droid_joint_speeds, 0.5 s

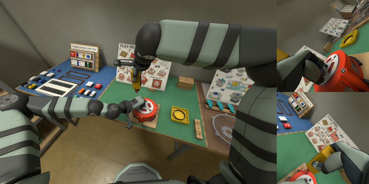R joints 144 12 70 94 68 -16 2, 500 -9 236, 1 15 -99, 100 -9 0, 34, tips 21 19 104, 17 67 105, 3 65 105, -10 63 101. L joints 106 36 66 128 8 30 -74, 442 -54 72, 29 -42 -86, -49 70 -51, 0, tips 18 -37 68, 14 -43 105, 5 -36 62, -9 -34 56. Torso joints 638. Base. Camera 130 -3 521, 69 -4 -72, -6 -100 0

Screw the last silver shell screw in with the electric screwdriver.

[0.04, -0.01, 0.01, -0.04, 0.02, -0.05, -0.03, 0.76, 0.000, 0.000, 0.000, 0.000, 0.000, 0.000, 0.000, 0.000, 0.000, 0.000, 0.000, 0.000, 0.00, 0.00, 0.00, 0.01, 0.00, 0.01, 0.00, 1.00, 0.000, 0.000, 0.000, 0.000, 0.002, 0.001, 0.000, 0.000, 0.000, 0.000, 0.000, 0.000, 0.000, 0.000, 0.000, 0.000]
